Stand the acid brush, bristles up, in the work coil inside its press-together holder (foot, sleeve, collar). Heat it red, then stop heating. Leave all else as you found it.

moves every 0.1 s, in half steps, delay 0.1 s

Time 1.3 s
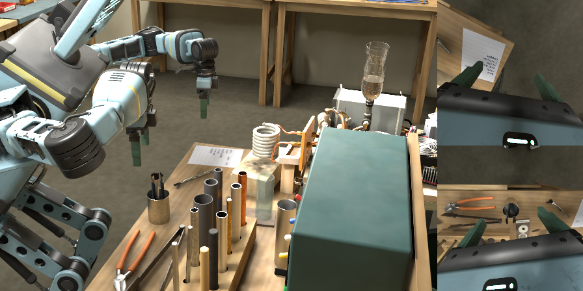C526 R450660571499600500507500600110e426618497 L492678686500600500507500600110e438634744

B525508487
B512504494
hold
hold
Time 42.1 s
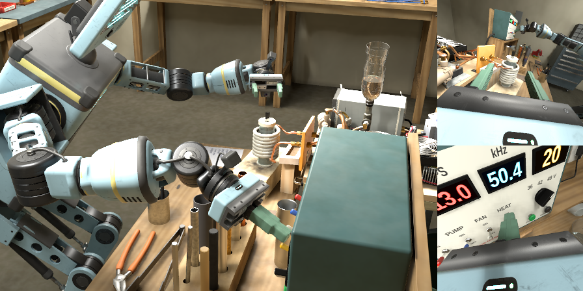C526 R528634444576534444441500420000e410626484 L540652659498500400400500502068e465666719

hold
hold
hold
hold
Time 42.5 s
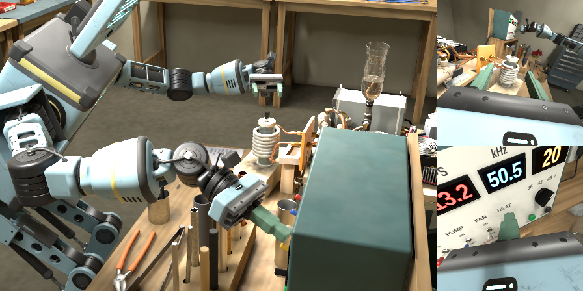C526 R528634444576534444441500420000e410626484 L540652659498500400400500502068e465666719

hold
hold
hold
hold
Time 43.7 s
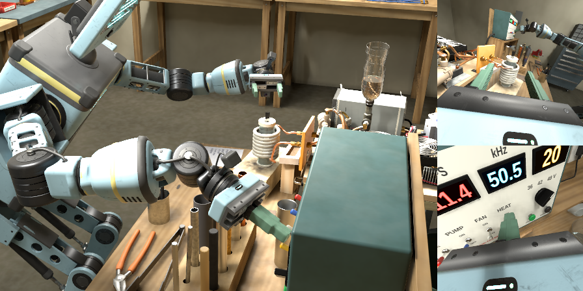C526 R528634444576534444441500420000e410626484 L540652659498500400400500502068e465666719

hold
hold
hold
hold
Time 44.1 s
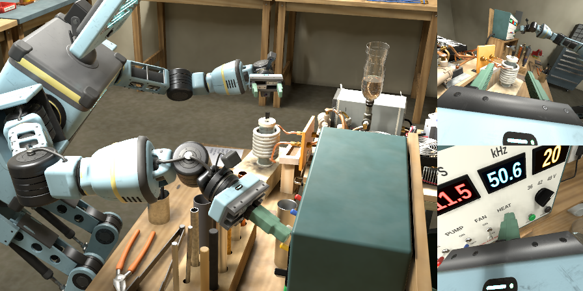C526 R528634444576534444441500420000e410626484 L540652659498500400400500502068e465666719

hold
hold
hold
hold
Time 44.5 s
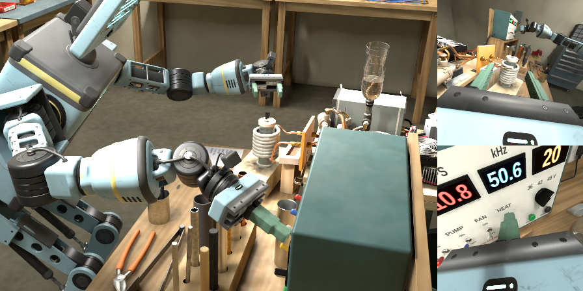C526 R528634444576534444441500420000e410626484 L540652659498500400400500502068e465666719

hold
hold
hold
hold
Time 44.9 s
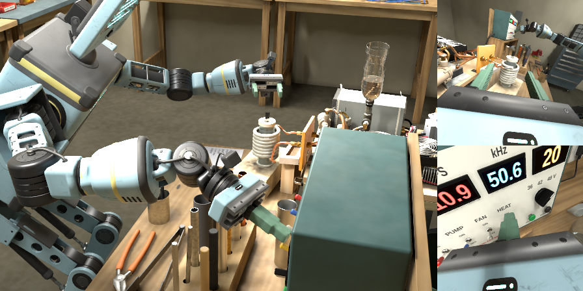C526 R528634444576534444441500420000e410626484 L540652659498500400400500502068e465666719

hold
hold
hold
hold
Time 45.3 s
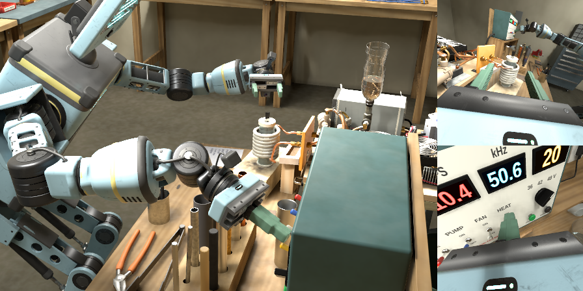C526 R528634444576534444441500420000e410626484 L540652659498500400400500502068e465666719

hold
hold
hold
hold
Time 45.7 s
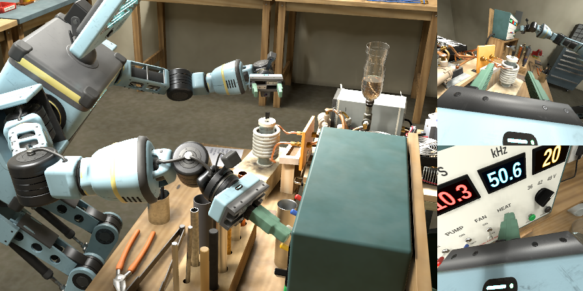C526 R528634444576534444441500420000e410626484 L540652659498500400400500502068e465666719

hold
hold
hold
hold
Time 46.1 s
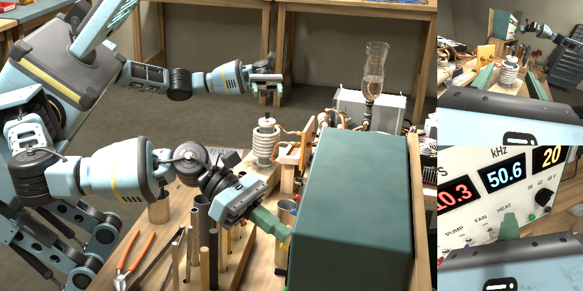C526 R528634444576534444441500420000e410626484 L540652659498500400400500502068e465666719

hold
hold
hold
hold
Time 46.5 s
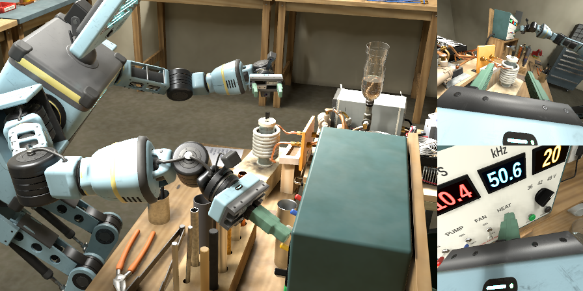C526 R528634444576534444441500420000e410626484 L540652659498500400400500502068e465666719

hold
hold
hold
hold
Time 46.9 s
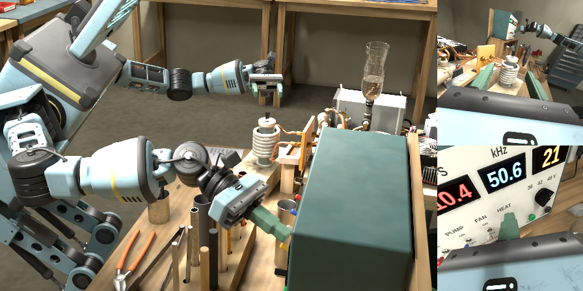C526 R528634444576534444441500420000e410626484 L540652659498500400400500502068e465666719

hold
hold
hold
hold
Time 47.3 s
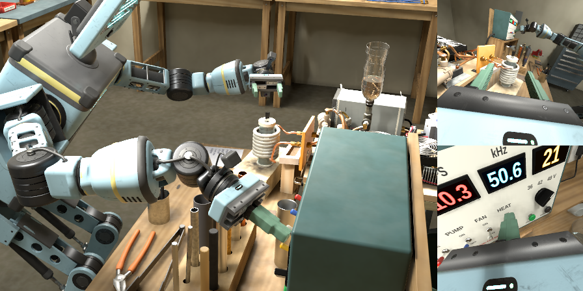C526 R528634444576534444441500420000e410626484 L540652659498500400400500502068e465666719

hold
hold
hold
hold
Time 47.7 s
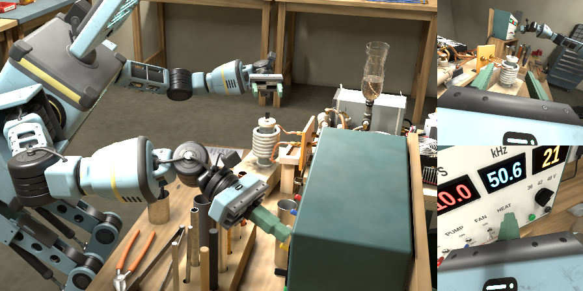C526 R528634444576534444441500420000e410626484 L540652659498500400400500502068e465666719

hold
hold
hold
hold
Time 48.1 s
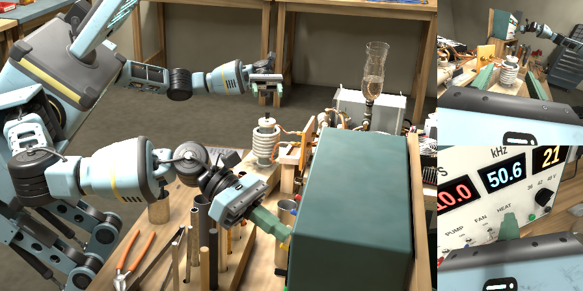C526 R528634444576534444441500420000e410626484 L540652659498500400400500502068e465666719

R500516500
R500532500
R500532500
R501522503
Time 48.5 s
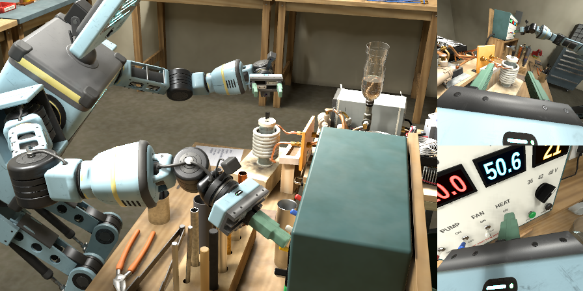C526 R528637444576534444441500420000e410627483 L540652659498500400400500502068e465666719

R507494518
R512466538
R517466557
R517486562
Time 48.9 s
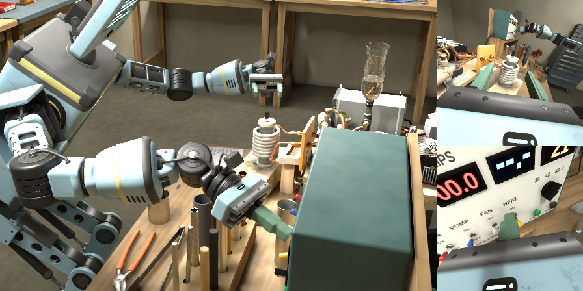C526 R530634451576534444441500419000e412626484 L540652659498500400400500502068e465666719

R514512543
R507528518
R503530503
R502526505 L500500500
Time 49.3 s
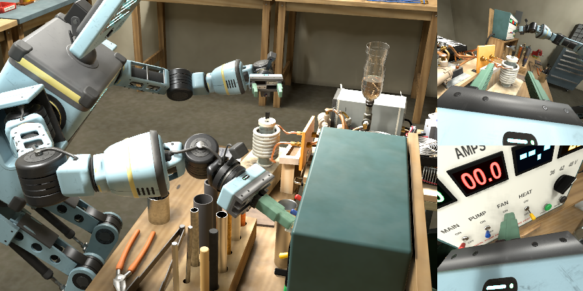C526 R532637457576533444440500420000e414627485 L540652659498500400400500502068e465666719

R507498518
R513466536e513478510
R516464555
R517486562
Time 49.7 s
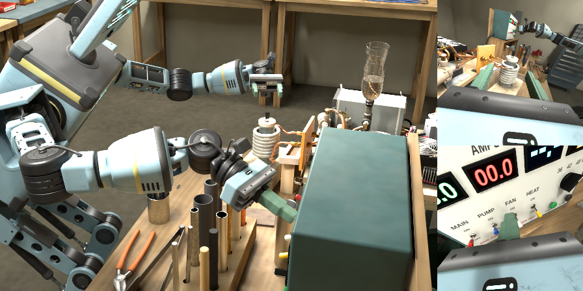C526 R534635462576534444441500420000e415626485 L540652659498500400400500502068e465666719

R514512545
R507530518
R501532503
R500530500
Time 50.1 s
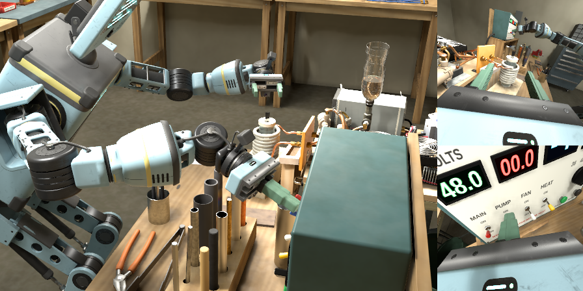C526 R536637470576533444441500420000e419625487 L540652659498500400400500502068e465666719

hold
R498506499
R475496507
R451490514500500500515
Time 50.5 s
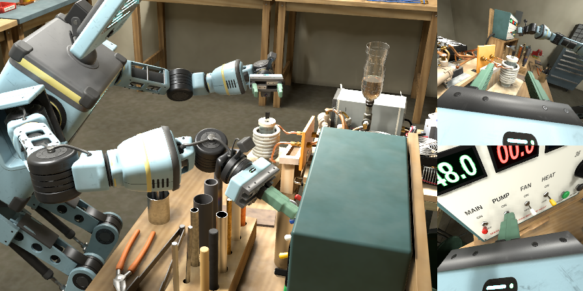C526 R535640470576534444441500420000e418626487 L540652659498500400400500502068e465666719

R429482520
R414476524500500500540
R406470527
R405468529502500501531
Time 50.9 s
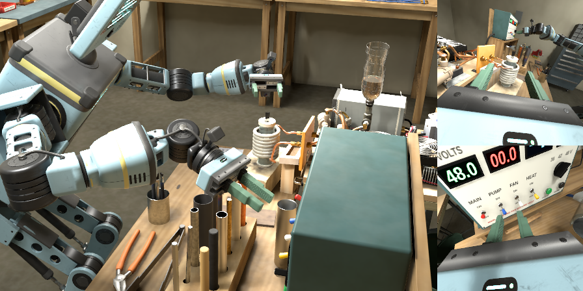C526 R519636475576534444441500420036e407627482 L540652659498500400400500502068e465666719

R418470524
R436476518500500500511
R453484513
R468490508
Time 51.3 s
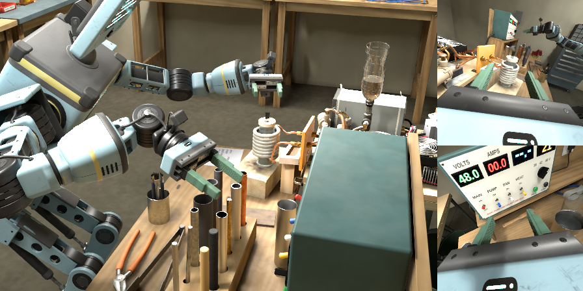C526 R503630480576534444441500419068e394629479 L540652659498500400400500502068e465666719

R485494505
hold
R500500500
hold
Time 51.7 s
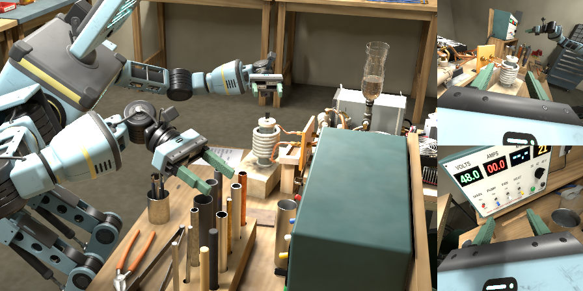C526 R500629481576534444441500419068e391630479 L540652659498500400400500502068e465666719

hold
hold
hold
hold
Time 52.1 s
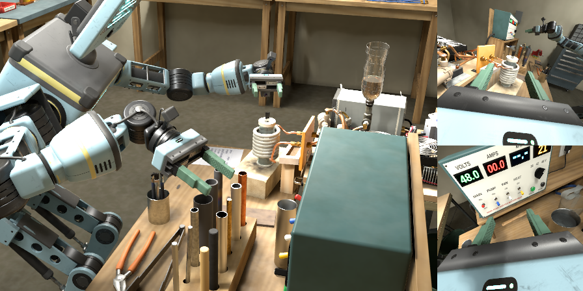C526 R500629481576534444441500419068e391630479 L540652659498500400400500502068e465666719

hold
hold
hold
hold
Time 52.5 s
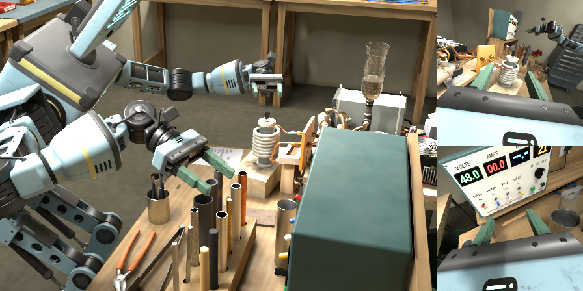C526 R500629481576534444441500419068e391630479 L540652659498500400400500502068e465666719

hold
hold
hold
hold
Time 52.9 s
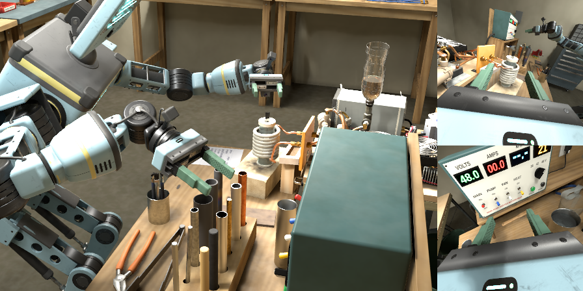C526 R500629481576534444441500419068e391630479 L540652659498500400400500502068e465666719

hold
hold
hold
hold
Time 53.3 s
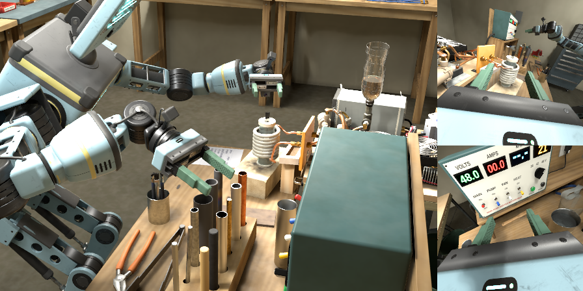C526 R500629481576534444441500419068e391630479 L540652659498500400400500502068e465666719

hold
hold
hold
hold
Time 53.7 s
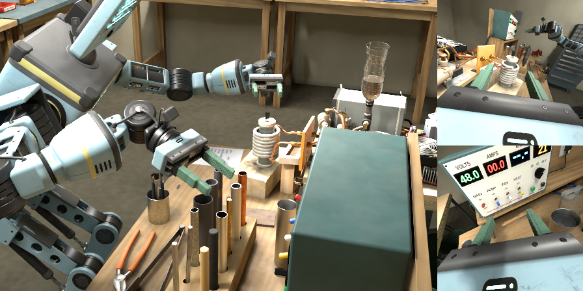C526 R500629481576534444441500419068e391630479 L540652659498500400400500502068e465666719

hold
hold
hold
hold
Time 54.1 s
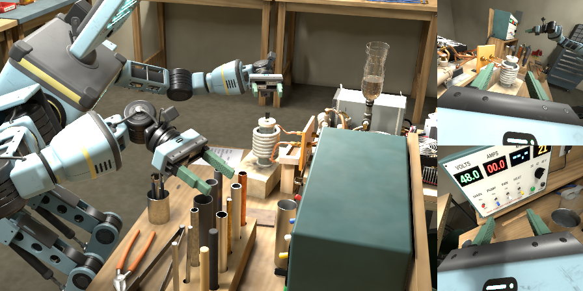C526 R500629481576534444441500419068e391630479 L540652659498500400400500502068e465666719

hold
hold
hold
hold
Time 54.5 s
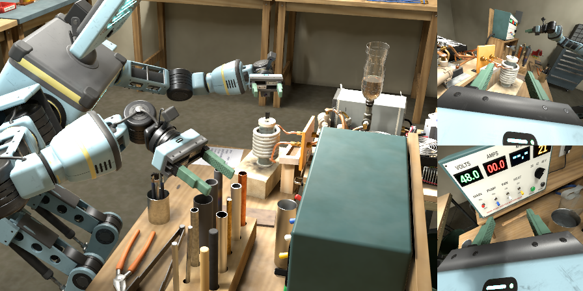C526 R500629481576534444441500419068e391630479 L540652659498500400400500502068e465666719

hold
hold
hold
hold
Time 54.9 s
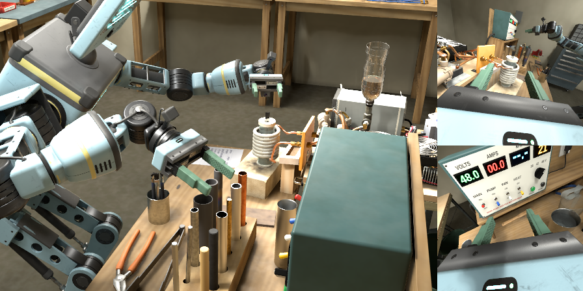C526 R500629481576534444441500419068e391630479 L540652659498500400400500502068e465666719

hold
hold
hold
hold
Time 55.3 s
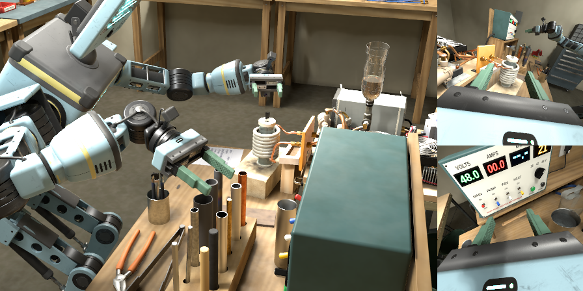C526 R500629481576534444441500419068e391630479 L540652659498500400400500502068e465666719

hold
hold
hold
hold
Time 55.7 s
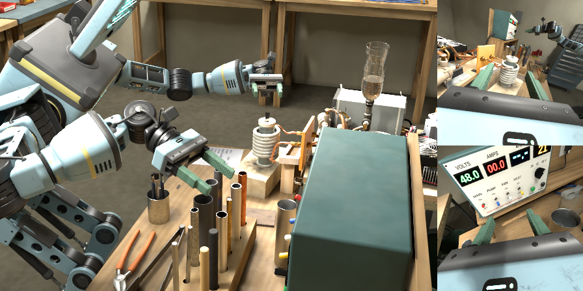C526 R500629481576534444441500419068e391630479 L540652659498500400400500502068e465666719

hold
hold
hold
hold
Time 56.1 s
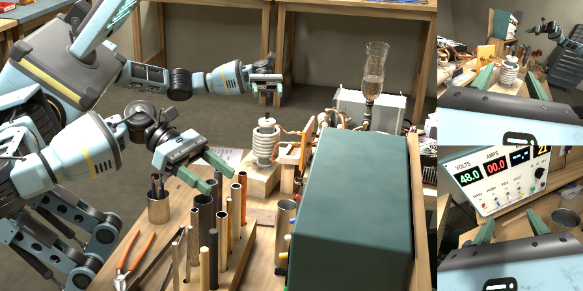C526 R500629481576534444441500419068e391630479 L540652659498500400400500502068e465666719

hold
hold
hold
hold
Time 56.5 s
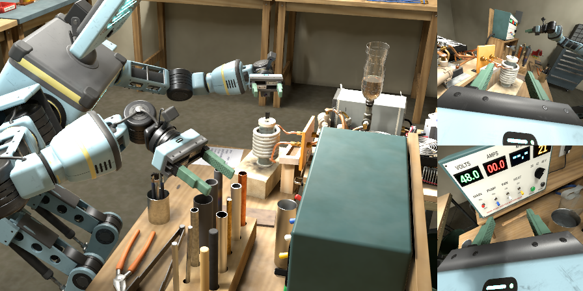C526 R500629481576534444441500419068e391630479 L540652659498500400400500502068e465666719

done
